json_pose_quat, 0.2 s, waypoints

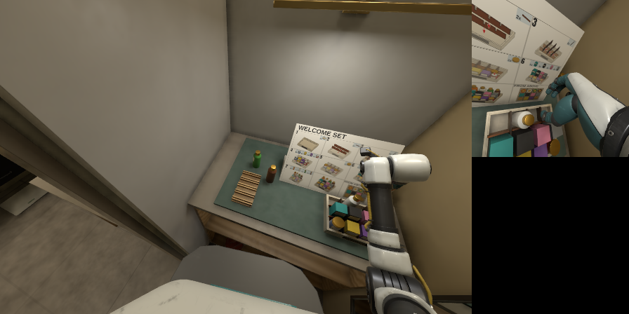R 485 -449 180, -7 0 -100, 73 -68 -5, 38, tips 15 20 124, 24 74 126, 6 73 125, -10 40 66, -21 39 60. Base. Camera 69 11 718, 65 13 -75, 20 -98 0
{"arm": {"position": [0.485, -0.449, 0.180], "rotation": [0.012, -0.917, -0.398, 0.032], "gripper": 0.038, "thumb": [0.015, 0.020, 0.124], "index": [0.024, 0.074, 0.126], "middle": [0.006, 0.073, 0.125], "ring": [-0.010, 0.040, 0.066], "little": [-0.021, 0.039, 0.060]}, "base": [0.000, 0.000, 0.000]}

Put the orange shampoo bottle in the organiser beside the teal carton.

{"arm": {"position": [0.504, -0.498, 0.201], "rotation": [-0.004, -0.874, -0.484, 0.053], "index": [0.024, 0.074, 0.125]}, "base": [0.000, 0.000, -0.001]}
